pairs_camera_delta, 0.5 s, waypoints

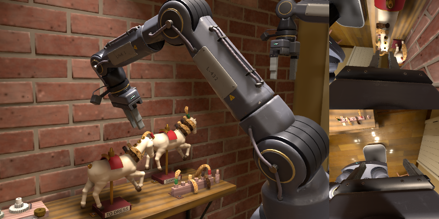R 413 -116 1003, -1 99 12, 79 -6 61, 110. L -88 47 924, 37 84 40, -61 -11 78, 26. Base. Camera 423, 2 -99 -12

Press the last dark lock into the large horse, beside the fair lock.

R: position x=+0 y=+0 z=+0 | L: position x=+99 y=-2 z=+65 rotation rx=-7.5 ry=-1.3 rz=+10.4 | base forward=+0 left=+0 turn_left=+0.0
